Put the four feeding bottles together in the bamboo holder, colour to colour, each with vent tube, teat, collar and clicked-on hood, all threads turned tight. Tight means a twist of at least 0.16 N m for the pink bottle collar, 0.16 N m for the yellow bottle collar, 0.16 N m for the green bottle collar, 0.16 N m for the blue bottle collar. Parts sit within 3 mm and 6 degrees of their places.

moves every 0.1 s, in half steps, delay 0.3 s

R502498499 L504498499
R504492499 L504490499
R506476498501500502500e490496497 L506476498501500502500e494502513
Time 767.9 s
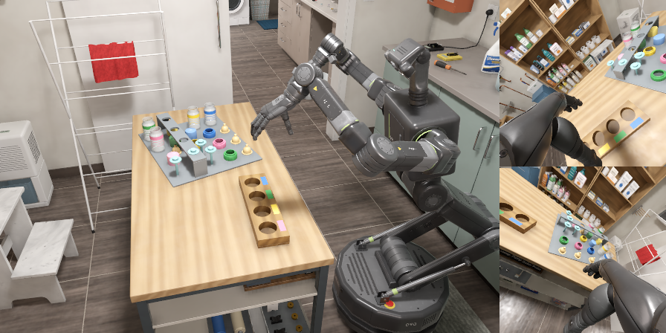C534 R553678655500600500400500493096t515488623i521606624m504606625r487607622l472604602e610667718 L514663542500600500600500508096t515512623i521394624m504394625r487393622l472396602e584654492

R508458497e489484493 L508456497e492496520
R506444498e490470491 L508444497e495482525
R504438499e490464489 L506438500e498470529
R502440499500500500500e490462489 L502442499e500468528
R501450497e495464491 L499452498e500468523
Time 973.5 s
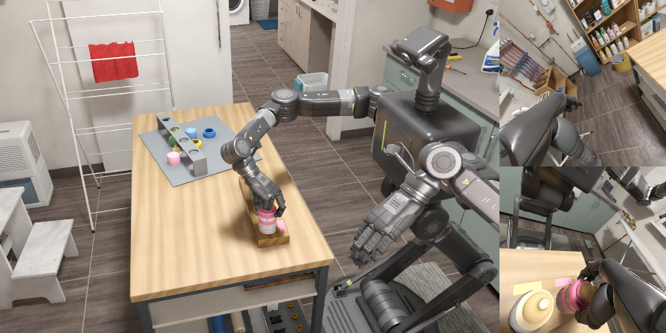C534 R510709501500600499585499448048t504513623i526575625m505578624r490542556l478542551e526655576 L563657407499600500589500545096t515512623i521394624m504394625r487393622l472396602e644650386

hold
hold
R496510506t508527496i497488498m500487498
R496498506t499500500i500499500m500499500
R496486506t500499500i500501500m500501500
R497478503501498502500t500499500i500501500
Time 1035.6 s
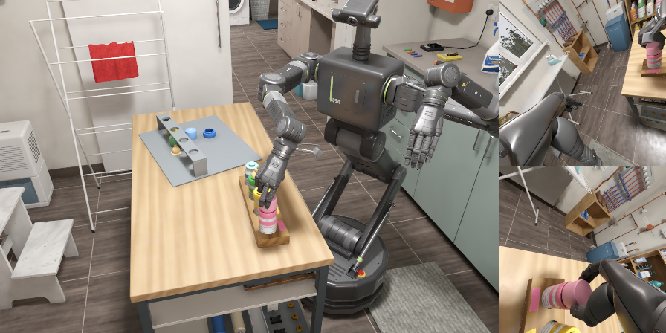C534 R510697500479597510461501408044t516517624i523576625m506575625r490543556l478542551e515647596 L614657500500600500549500587096t515512623i521394624m504394625r487393622l472396602e693649528

R500490504
R500472504
R499456503
R499448503t508549480i497473492
R500452504
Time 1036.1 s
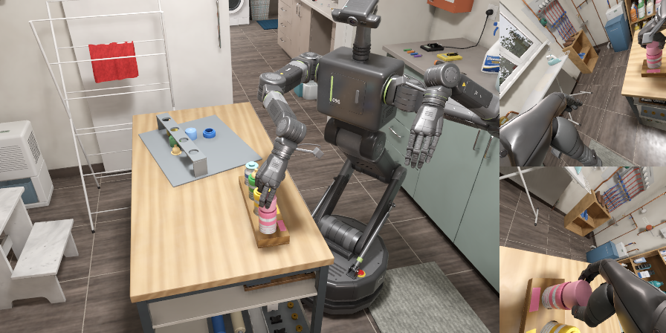C534 R510697500479597510461501408044t513517624i523575625m507576625r490543556l478542551e515647596 L614657500500600500549500587096t515512623i521394624m504394625r487393622l472396602e693649528

R501462504
R500476504
R501486502
R499492503
Rt508549479
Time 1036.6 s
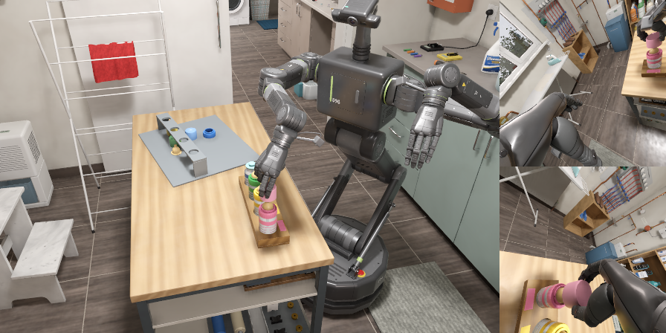C534 R510687500479597510461501408044t513517624i523575625m507576626r490543556l478542551e516642596 L614657500500600500549500587096t515512623i521394624m504394625r487393622l472396602e693649528

hold
hold
hold
R501510504497500503500
R501524504496500506500
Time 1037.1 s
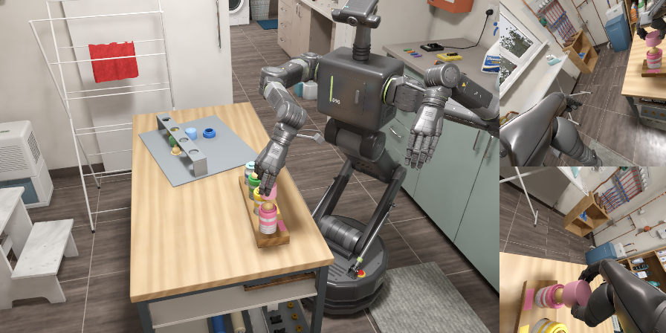C534 R510685500479597510461501408044t514517624i523576625m507576626r490543556l478542551e516641596 L614657500500600500549500587096t515512623i521394624m504394625r487393622l472396602e693649528

R501534504
R500534504499500503500
R500530504
R500524504
R499516503
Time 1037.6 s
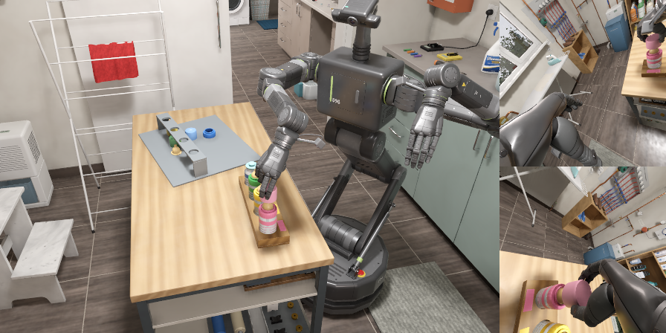C534 R510689500477597509461499408044t515517624i523576625m507576626r490543556l478542551e515643596 L614657500500600500549500587096t515512623i521394624m504394625r487393622l472396602e693649528

R499508503
R501502502
hold
hold
Rt508550479
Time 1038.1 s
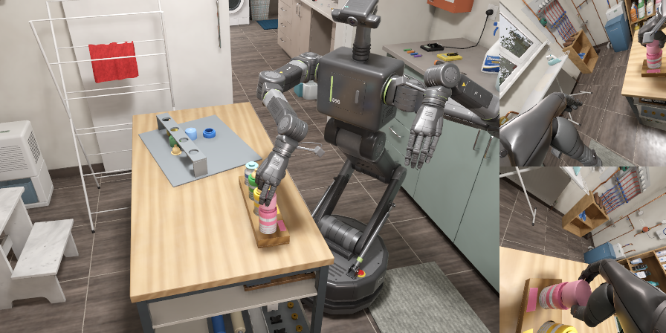C534 R510695500476597509461499408044t515517624i523576625m507576626r490543556l478542551e514645596 L614657500500600500549500587096t515512623i521394624m504394625r487393622l472396602e693649528

hold
hold
R500502504
R500508504502500499500
R497512503t503550479m499476491
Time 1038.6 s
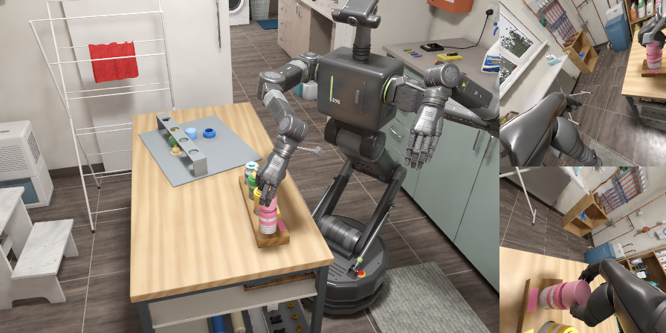C534 R510696500476597509461499408044t517516624i523576625m507575625r490543556l478542551e515646596 L614657500500600500549500587096t515512623i521394624m504394625r487393622l472396602e693649528

R499510503
hold
R500506504
hold
hold
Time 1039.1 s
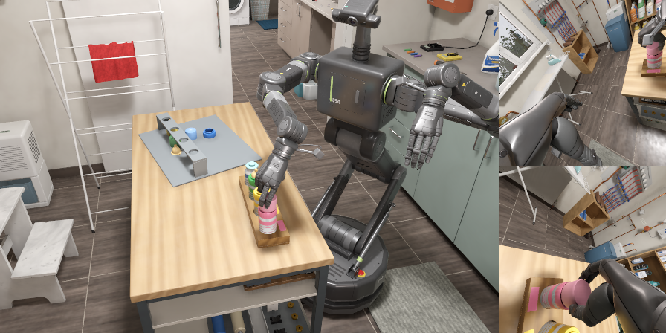C534 R510697500477597509461499408044t518516624i523576625m507574625r490543556l478542551e515646596 L614657500500600500549500587096t515512623i521394624m504394625r487393622l472396602e693649528

Rt502550479i498473492m499477491
R500502504501500502500
R500498504498500507500e499512498
R500496504499500509500e500512500
R497496503
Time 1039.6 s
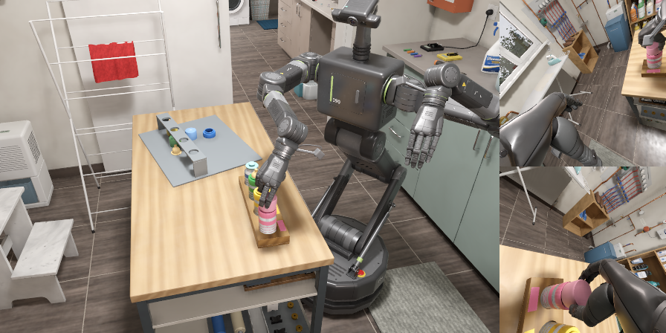C534 R510697500476597509461499408044t518516624i523576625m507574625r490543556l478542551e515646596 L614657500500600500549500587096t515512623i521394624m504394625r487393622l472396602e693649528

R497494503
hold
R499496503
hold
hold
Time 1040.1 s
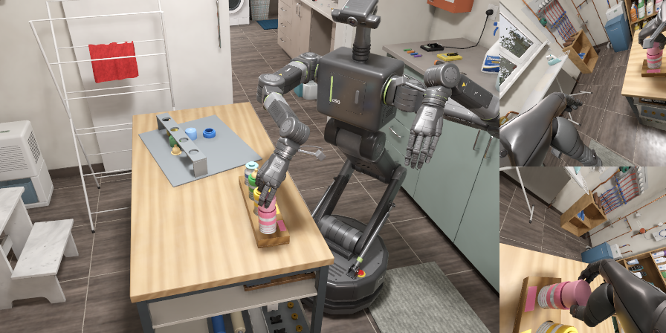C534 R509697500472596509461497408044t516516624i524575625m506575625r490543556l478542551e514648596 L614657500500600500549500587096t515512623i521394624m504394625r487393622l472396602e693649528

hold
R499498503501500497500
R499500503502500495500
R498502501504500492500
R498502501503500490500
R499502503
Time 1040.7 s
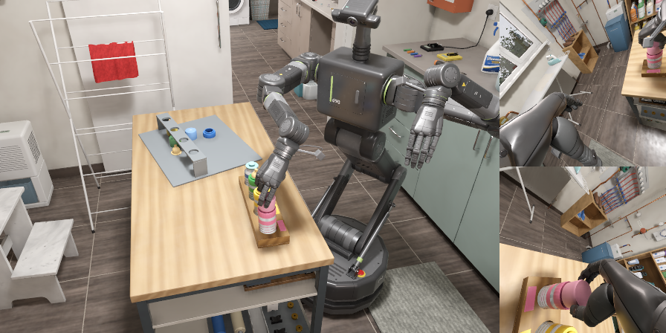C534 R509697500473596509461498408044t516516624i524575625m506575625r490543556l478542551e515648596 L614657500500600500549500587096t515512623i521394624m504394625r487393622l472396602e693649528

R501502504
hold
hold
hold
R501500502
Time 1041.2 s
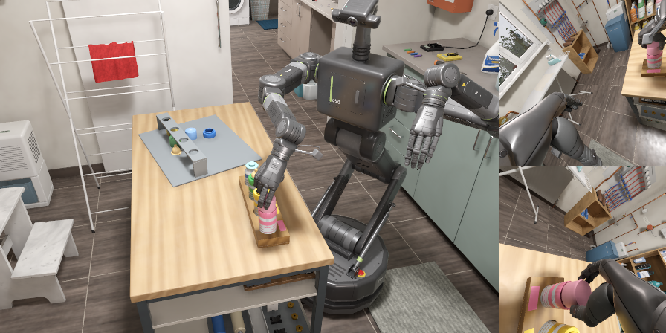C534 R509698500478597511461501408044t516516624i524575625m506575625r490543556l478542551e515649596 L614657500500600500549500587096t515512623i521394624m504394625r487393622l472396602e693649528

hold
R501506504
R501514504
R501520502
R501524502
R499526503
Rm499475490
